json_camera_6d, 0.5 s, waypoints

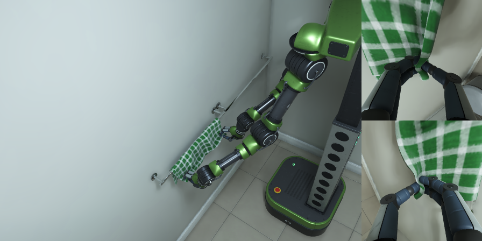R 258 87 1777, -61 13 78, -54 -79 -29, 0, tips 0 -9 143, 12 3 144, -12 3 145. L 36 320 1620, -57 0 82, 54 75 37, 0, tips 0 7 142, 12 -5 145, -12 -6 145. Camera 2309, -18 -65 -74
{"right": {"position": [0.258, 0.087, 1.777], "rotation": [-0.575, 0.600, -0.556, -0.542, -0.789, -0.290], "gripper": 0.000, "thumb": [0.000, -0.009, 0.143], "index": [0.012, 0.003, 0.144], "middle": [-0.012, 0.003, 0.145]}, "left": {"position": [0.036, 0.320, 1.620], "rotation": [0.621, -0.656, 0.428, 0.542, 0.754, 0.370], "gripper": 0.000, "thumb": [0.000, 0.007, 0.142], "index": [0.012, -0.005, 0.145], "middle": [-0.012, -0.006, 0.145]}}

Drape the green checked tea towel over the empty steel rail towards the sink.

{"right": {"position": [0.258, 0.101, 1.797], "rotation": [-0.562, 0.571, -0.598, -0.563, -0.794, -0.229], "gripper": 0.000, "thumb": [0.000, 0.005, 0.136], "index": [0.012, -0.008, 0.139], "middle": [-0.012, -0.009, 0.139]}, "left": {"position": [0.037, 0.334, 1.640], "rotation": [0.618, -0.653, 0.437, 0.568, 0.756, 0.326], "gripper": 0.000, "thumb": [0.000, -0.007, 0.135], "index": [0.012, 0.006, 0.139], "middle": [-0.012, 0.007, 0.139]}}
